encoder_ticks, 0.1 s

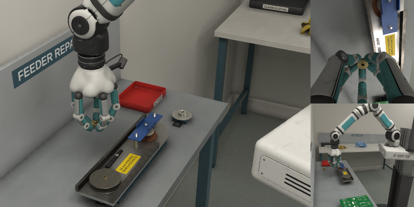R joints -22 40 95 0 45 -110, 590 215 119, 0 0 -100, -67 75 0, 20, tips 0 -17 146, 18 -4 147, 11 15 147, -10 15 147, -16 -5 147. Torso joints 816. Base. Camera -178 808 725, 60 -62 -50, -71 -70 2
1798,2501,3129,2047,2563,800,20,0,-17,146,18,-4,147,11,15,147,-10,15,147,-16,-5,147,816,0,0,2048

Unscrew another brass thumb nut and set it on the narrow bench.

1772,2571,3023,2047,2595,1092,4,0,-9,142,6,0,140,2,5,140,-1,5,140,-4,0,141,816,0,0,2048
